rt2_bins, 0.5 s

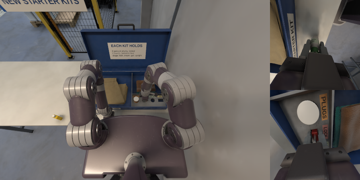R 387 -82 851, -1 0 -100, 100 0 -1, 25. L 226 201 861, 1 -1 -100, -100 1 -1, 33. Base. Head 0 62. Camera 7 1 1753, 47 0 -88, 0 -100 0

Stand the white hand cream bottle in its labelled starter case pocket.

0 128 128 130 128 128 128 156 128 128 128 128 128 128 179 128 128 128 128 128
